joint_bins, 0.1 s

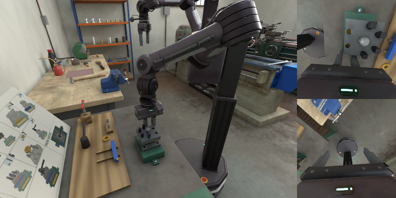R joints 156 3 -125 83 -77 68 157, 443 -19 358, 0 0 -100, 0 -100 0, 110. L joints 37 125 -56 129 -65 12 57, 239 486 61, -3 4 -100, 75 66 0, 23. Torso joints 692. Base. Camera 60 961 481, 31 -83 -47, -94 -34 -3

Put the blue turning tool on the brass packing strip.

128 128 128 128 128 127 128 255 114 121 144 129 119 123 138 53 128 128 128 128
